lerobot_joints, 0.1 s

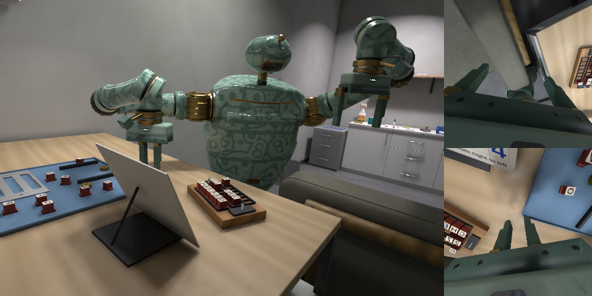R joints 106 85 -75 124 -126 125 17, 419 -387 76, 0 2 -100, -36 -93 -1, 25. L joints 143 32 -97 94 164 -124 105, 512 142 231, 0 0 -100, 0 -100 0, 110. Torso joints 163. Base. Camera 1079 -331 301, -95 20 -24, 19 98 6
{"right_j1.pos": 105.9, "right_j2.pos": 84.8, "right_j3.pos": -74.9, "right_j4.pos": 124.3, "right_j5.pos": -125.8, "right_j6.pos": 125.3, "right_j7.pos": 17.3, "right_grip.pos": 22, "left_j1.pos": 142.8, "left_j2.pos": 31.7, "left_j3.pos": -97.4, "left_j4.pos": 93.5, "left_j5.pos": 163.7, "left_j6.pos": -123.6, "left_j7.pos": 105.5, "left_grip.pos": 100, "t1.pos": 162.9, "forward.pos": 0.0, "left.pos": 0.0, "turn_left.pos": 0.0}

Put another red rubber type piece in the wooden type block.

{"right_j1.pos": 104.2, "right_j2.pos": 91.1, "right_j3.pos": -74.6, "right_j4.pos": 118.3, "right_j5.pos": -128.4, "right_j6.pos": 126.0, "right_j7.pos": 15.6, "right_grip.pos": 22, "left_j1.pos": 142.8, "left_j2.pos": 31.6, "left_j3.pos": -97.5, "left_j4.pos": 93.5, "left_j5.pos": 163.7, "left_j6.pos": -123.6, "left_j7.pos": 105.5, "left_grip.pos": 100, "t1.pos": 162.9, "forward.pos": 0.0, "left.pos": -0.1, "turn_left.pos": 0.0}
